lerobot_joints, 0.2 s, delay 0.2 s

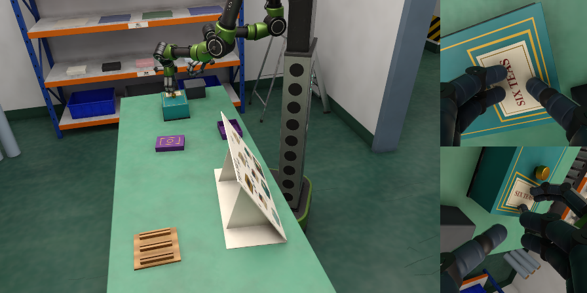R joints -31 -11 106 -12 -87 -26, 448 -9 172, 52 45 -72, 27 72 64, 12, tips 0 -15 145, 12 14 146, -12 14 146. L joints -12 14 70 36 -74 101, 540 70 101, -1 6 -100, 10 -99 -7, 18, tips 0 21 148, 12 -14 146, -12 -14 146. Torso joints 819. Base. Camera -296 1638 867, 29 -79 -54, -95 -32 -5
{"right_j1.pos": -31.1, "right_j2.pos": -10.7, "right_j3.pos": 106.1, "right_j4.pos": -12.5, "right_j5.pos": -87.2, "right_j6.pos": -26.2, "right_grip.pos": 9, "right_thumb_x.pos": 0.0, "right_thumb_y.pos": -14.9, "right_thumb_z.pos": 145.3, "right_index_x.pos": 11.5, "right_index_y.pos": 14.1, "right_index_z.pos": 146.3, "right_middle_x.pos": -11.5, "right_middle_y.pos": 13.7, "right_middle_z.pos": 146.1, "left_j1.pos": -11.9, "left_j2.pos": 13.7, "left_j3.pos": 70.0, "left_j4.pos": 35.7, "left_j5.pos": -74.4, "left_j6.pos": 100.8, "left_grip.pos": 14, "left_thumb_x.pos": 0.0, "left_thumb_y.pos": 20.7, "left_thumb_z.pos": 147.8, "left_index_x.pos": 11.5, "left_index_y.pos": -14.5, "left_index_z.pos": 146.1, "left_middle_x.pos": -11.5, "left_middle_y.pos": -14.4, "left_middle_z.pos": 146.3, "t1.pos": 818.6, "forward.pos": 0.0, "left.pos": 0.0, "turn_left.pos": 0.0}

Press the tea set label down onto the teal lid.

{"right_j1.pos": -21.7, "right_j2.pos": -16.4, "right_j3.pos": 119.4, "right_j4.pos": -11.1, "right_j5.pos": -92.8, "right_j6.pos": -36.8, "right_grip.pos": 9, "right_thumb_x.pos": 0.0, "right_thumb_y.pos": -14.9, "right_thumb_z.pos": 145.1, "right_index_x.pos": 11.5, "right_index_y.pos": 14.2, "right_index_z.pos": 146.3, "right_middle_x.pos": -11.5, "right_middle_y.pos": 13.8, "right_middle_z.pos": 146.1, "left_j1.pos": -13.8, "left_j2.pos": 11.6, "left_j3.pos": 71.2, "left_j4.pos": 35.4, "left_j5.pos": -72.7, "left_j6.pos": 101.9, "left_grip.pos": 13, "left_thumb_x.pos": 0.0, "left_thumb_y.pos": 18.9, "left_thumb_z.pos": 147.1, "left_index_x.pos": 11.5, "left_index_y.pos": -14.6, "left_index_z.pos": 146.1, "left_middle_x.pos": -11.5, "left_middle_y.pos": -14.5, "left_middle_z.pos": 146.2, "t1.pos": 818.8, "forward.pos": 0.0, "left.pos": -0.1, "turn_left.pos": 0.0}
